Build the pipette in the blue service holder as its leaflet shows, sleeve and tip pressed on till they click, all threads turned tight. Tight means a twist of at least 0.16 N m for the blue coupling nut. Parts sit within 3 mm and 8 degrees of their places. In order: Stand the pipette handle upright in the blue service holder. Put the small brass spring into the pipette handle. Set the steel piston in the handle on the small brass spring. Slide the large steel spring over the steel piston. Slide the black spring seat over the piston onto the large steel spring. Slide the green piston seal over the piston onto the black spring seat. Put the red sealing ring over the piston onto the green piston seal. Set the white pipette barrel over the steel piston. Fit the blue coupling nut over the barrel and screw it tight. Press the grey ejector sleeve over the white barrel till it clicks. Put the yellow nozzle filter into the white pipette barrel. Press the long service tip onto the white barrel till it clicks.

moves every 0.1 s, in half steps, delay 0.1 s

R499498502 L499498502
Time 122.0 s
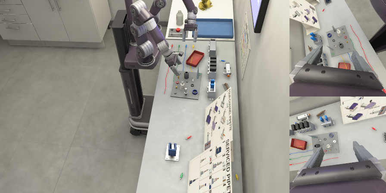C550 R526843587543590496481505402094e467744627 L553856674484574434424533556094e526754715

B501502494
B503508480
B505515462
L501500503 B507521447
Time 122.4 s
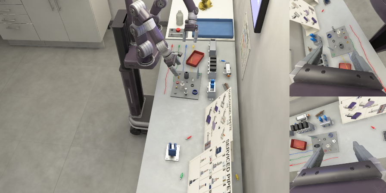C550 R524843586543590495478505403094e466744628 L554855672482574435426533559094e527754715

R501498506 B509524439
B510524437
B508521445
B506516457
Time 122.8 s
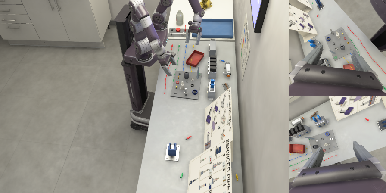C550 R514842586541590487461505408094e464744636 L558856666471574439437533570094e538754712

B503509477
B501503487
B500502480
B500505462
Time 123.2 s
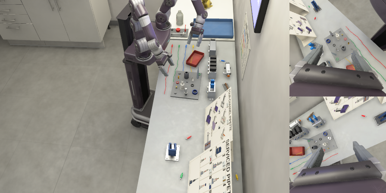C550 R509843586540590485455505411094e463744641 L559856662466574441443533575094e544754709

B501508447
B501509439
B501509438
B500507446
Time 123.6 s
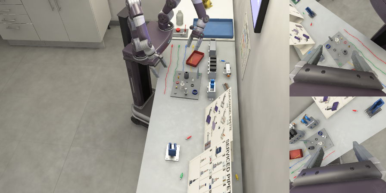C550 R494843583537590479442505419094e458744644 L555856652458574447455533583094e547754702

B500505461
B500503480
hold
hold
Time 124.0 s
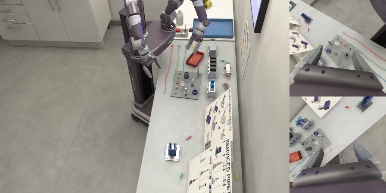C550 R485843583535590475434505425094e454744648 L552855645453574452463533587094e550754695

L529518500506490502460 B500500500
L558536500513480502460
L580550503518472502463
L590554505518468502500
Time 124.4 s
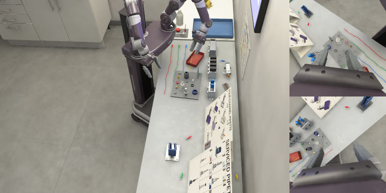C550 R485843583535590475434505425094e454744648 L560860645456576452455528585054e554757693

L596556507518464502500
L597556510518464502500
L596556514518464502500
L597556517518462502500
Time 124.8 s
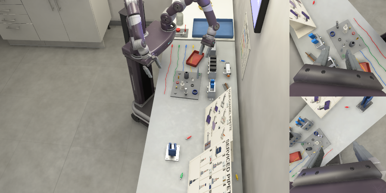C550 R485843583535590475434505425094e454744648 L580872647466581452435516574052e565765692

L596554522516462501500
L597552524514464500500
L597550527514464500500
L596550529514462500500
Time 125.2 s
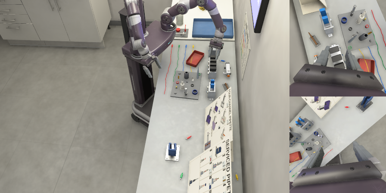C550 R485843583535590475434505425094e454744648 L600883651476585454418507557052e575776693

L596550533514462500500
L595548535513462499500
L594546539511462498500
L591548540511462498500
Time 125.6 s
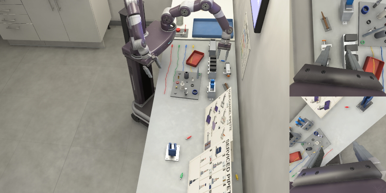C550 R485843583535590475434505425094e454744648 L619894658486589457406502534052e584787696

L576554537508468498500
L559560527506476499500
L534554518504486498500
L514546507
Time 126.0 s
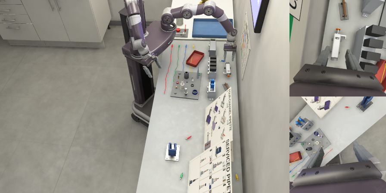C550 R485843583535590475434505425094e454744648 L634905664494591460401500515052e590800699

L502526501
hold
hold
hold
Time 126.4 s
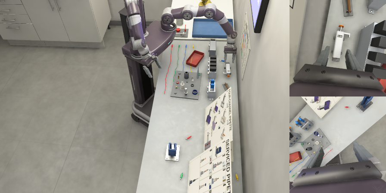C550 R485843583535590475434505425094e454744648 L635910665495592460401501513052e592806699

L499498502500498500500
hold
hold
hold
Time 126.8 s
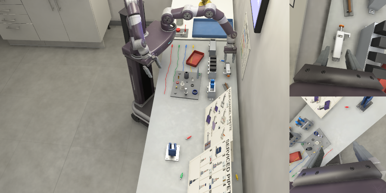C550 R485843583535590475434505425094e454744648 L635910665496592460401501513052e592806699

hold
hold
L497496501
L496494499
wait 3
L498500499
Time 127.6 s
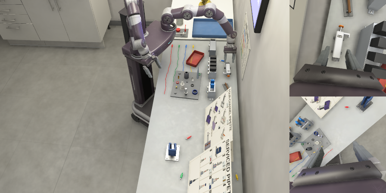C550 R485843583535590475434505425094e454744648 L635910665496592460401501513052e591805699

hold
L498500499
hold
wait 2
L497514501
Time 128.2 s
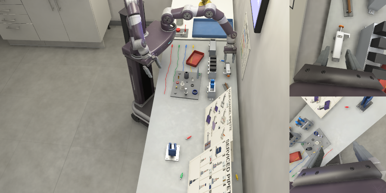C550 R485843583535590475434505425094e454744648 L635910664496592460401501513052e591806699

L497530501
L496542502
L497546501
L497544501
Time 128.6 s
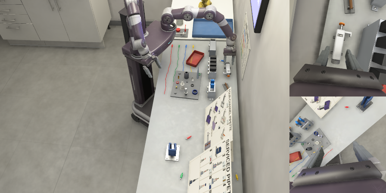C550 R485843583535590475434505425094e454744648 L634917664495592460401501513052e592810699

L497538501
L497526501
L497518501
L497510501
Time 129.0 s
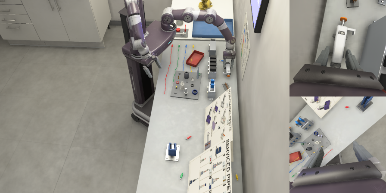C550 R485843583535590475434505425094e454744648 L634924664495592460401501513052e593818698

hold
hold
L500496500500500500460
L500496500500500500460
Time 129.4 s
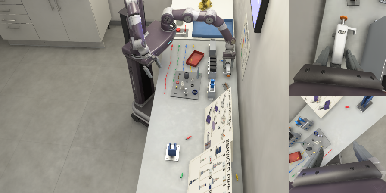C550 R485843583535590475434505425094e454744648 L634925664496592460401501513051e593819698

L497498501500500500463
hold
L497498501
hold
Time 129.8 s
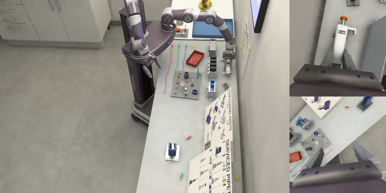C550 R485843583535590475434505425094e454744648 L634925664496592460401501513031e593819698

hold
L497462501
L496426499501502498500
L489398495506506494500
L479392488514512493500
L476394479520518485500
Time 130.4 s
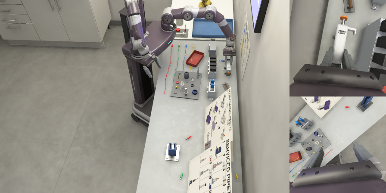C550 R486843583535590475434505425094e454744648 L633913664497592462401502514031e591807698

L478396468524524475500
L482402459523528470500
L486404452518528466500
L491406446511528462500
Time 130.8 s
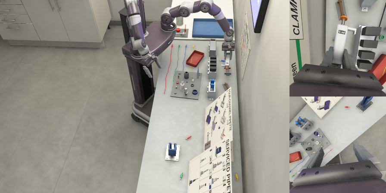C550 R485843583535590475434505425094e454744648 L630893658507597476406515530031e581786690

L494406438507528461500
L489410430501528462500
L488412424497528464500
L490416418490528464500
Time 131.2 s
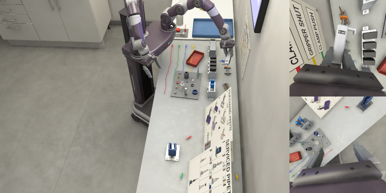C550 R485843583535590475434505425094e454744648 L628873645529593478421537549031e568772685

L492418412484526463500
L489422413480526462500
L484420412479526464500
L476418414477524465500
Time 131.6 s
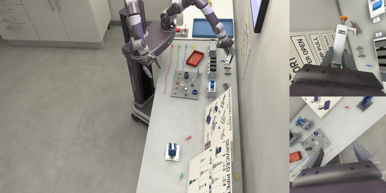C550 R485843583535590475434505425094e454744648 L626857627547580462444560558031e558765683

L468416416477524465500
L458418419479524464500
L446420423481524463500
L431430434489524463500
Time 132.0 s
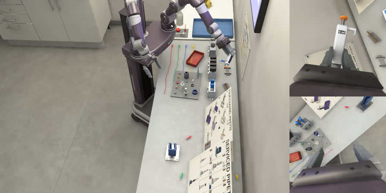C550 R485843583535590475434505425094e454744648 L620840610556560443472579555031e550761681

L419442445499522463500
L410464461510520461500
L409484477517516461500
L414506495523512462500
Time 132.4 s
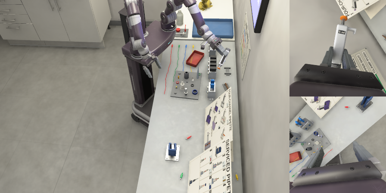C550 R485843583535590475434505425094e454744648 L604828598560543432503583555031e541757680

L424526509529508464500
L438540524536506469500
L444550532539504471500
L453556538541502475500
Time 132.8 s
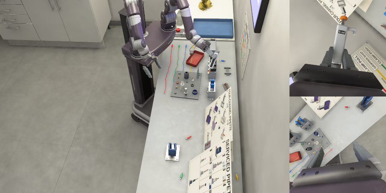C550 R485843583535590475434505425094e454744648 L588833598566540437527567570031e532757677

L459562542542502477500
L463560545542502477500
L465560549541502475500
L466556550540500474500
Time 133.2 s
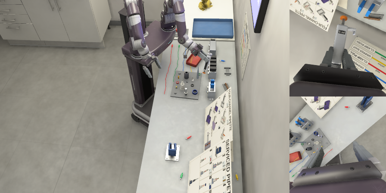C550 R485843583535590475434505425094e454744648 L579845606573544448537538585031e527760671

L469554549538500472500
L475546541530500477500
L479536534522500481500
L488520521514500490500
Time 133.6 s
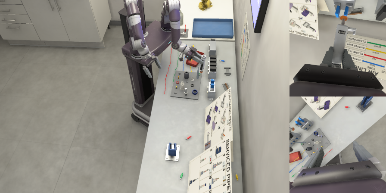C550 R485843583535590475434505425094e454744648 L572856616581542459542507590031e522767662

L496506509505500496500
hold
hold
hold
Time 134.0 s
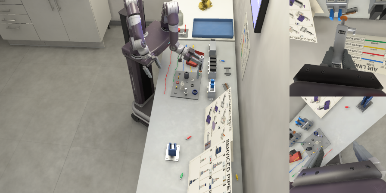C550 R485843583535590475434505425094e454744648 L571859618583540461542500591031e520769660

hold
L501500503
L502500504
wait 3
B496498500
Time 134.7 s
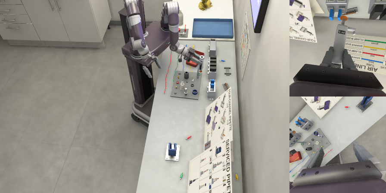C550 R485843583535590475434505425094e454744648 L571859618583540461542500591031e521769660

B486492500
B473484500
B465479500
L486494503 B465480500
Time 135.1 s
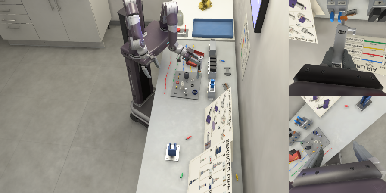C550 R481843584534591475434504425094e448744650 L567860619583541461542500591031e514769661

B476487500
B490493500
B499494501
B501489503
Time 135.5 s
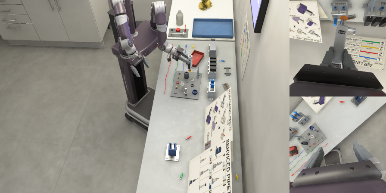C550 R464842587536590475434505425094e436744651 L551858622583540461542500591031e503770663

B499482505
B498474506
B496466508
B496459510
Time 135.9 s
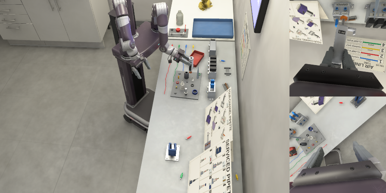C550 R465843582535590476435504424094e432744646 L551859618583541462541500591031e499769658

B496453512
B496449513
B495443514
B495439515
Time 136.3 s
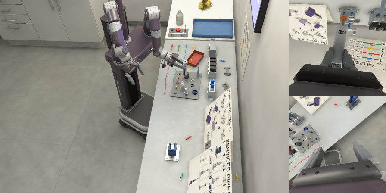C550 R455843568536590477438505422094e421744632 L539859607584541465538500592031e487770646

B495435516
B494432517
B494429518
B494428518
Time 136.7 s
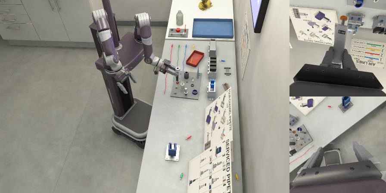C550 R442843549537590478441505419094e405744611 L524859592586540469534500594031e470769628

B494426519
B494426519
B494428518
B494429517
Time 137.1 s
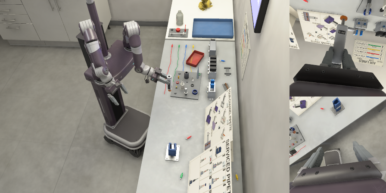C550 R428843526538590481446505416094e388744586 L508859574588540474529500596031e452770607

B494431517
B495434517
B495436516
B495440515
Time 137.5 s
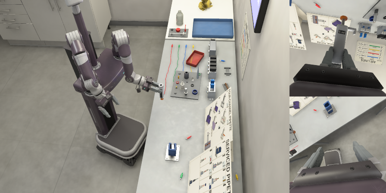C550 R416843504539590483450505413094e374744563 L494859555589540478524500597031e437769587

B495446513
B496451512
B497457511
B497463510
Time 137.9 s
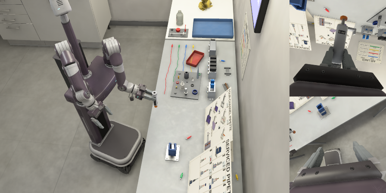C550 R408843486540590484454505412094e363744543 L483859540590540482520500598031e425769569

B497470508
B498477505
B499484504
B499492502
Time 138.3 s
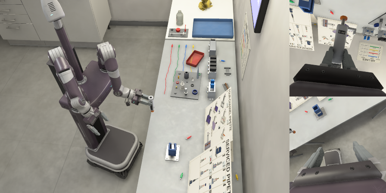C550 R403843476540590485456505410094e357744531 L477859531590540484518500598031e418769559

hold
hold
hold
hold
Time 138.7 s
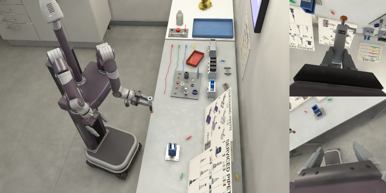C550 R403843475540590485456505410094e356744530 L477859531590540484517500598031e417769558

hold
hold
hold
hold
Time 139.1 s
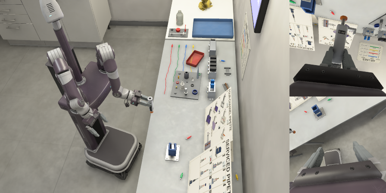C550 R403843474540590485456505410094e356744529 L477859530590540484517500598031e417770557

hold
B505496500
B515489500
B526481500
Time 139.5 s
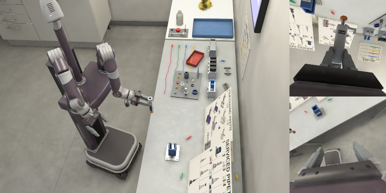C550 R403843474540590485456505410094e357744529 L477859530590540484517500598031e418770557

B536474500
B544468500
B550463500
B552462500
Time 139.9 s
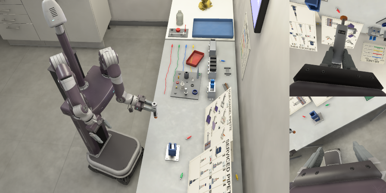C550 R411843459540590485456505410094e365744514 L485859516590540484517500598031e426770542

B553461500
B551462500
B548464500
B543469500
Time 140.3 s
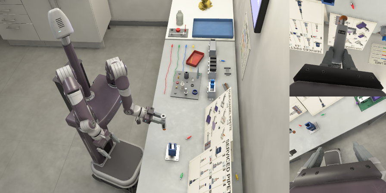C550 R424843435540590485456505410094e378744490 L498859491590541484517500598031e439770519

B534476500
B524482500
B513490500
hold
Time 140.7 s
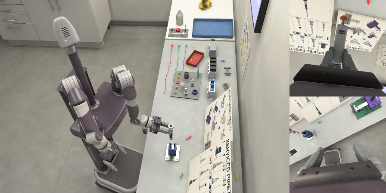C550 R434843419540590485456505410094e386744475 L508860475590541484517500598031e447769503

hold
hold
hold
hold
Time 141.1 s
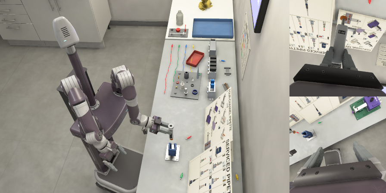C550 R433842419540590485456505410094e387744474 L507859475590540484517500598031e448769502

hold
hold
hold
L498526503
